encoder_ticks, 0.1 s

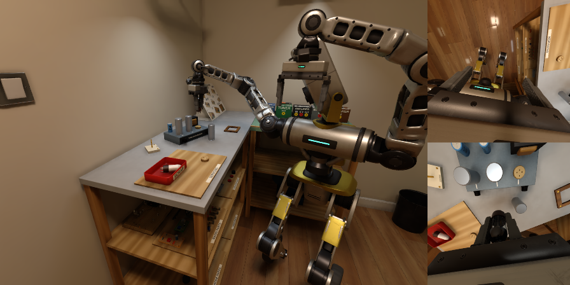R joints 39 134 -32 80 -59 109 -130, 159 -599 202, 1 0 -100, -99 -14 -1, 29. L joints 159 1 -107 68 -21 105 -113, 276 -43 301, 0 0 -100, 0 -100 0, 110. Torso joints 228. Base. Camera 879 150 408, -69 -62 -37, -66 75 -1
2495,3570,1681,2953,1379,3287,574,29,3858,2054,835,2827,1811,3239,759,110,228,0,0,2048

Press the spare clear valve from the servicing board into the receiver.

2500,3558,1635,2844,1333,3302,493,19,3858,2055,835,2828,1811,3238,759,110,228,0,0,2048
